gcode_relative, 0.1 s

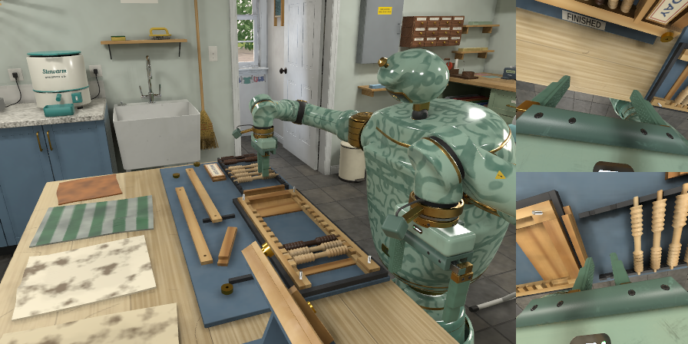R 406 -358 963, 0 0 -100, 0 -100 0, 30. L 415 378 1040, 0 -1 -100, 0 -100 1, 110. Base. Camera 803 748 1420, -30 -88 -37, -94 33 -1

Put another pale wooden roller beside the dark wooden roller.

T1 G91 G1 X-1.6 Y-20.6 Z-0.1
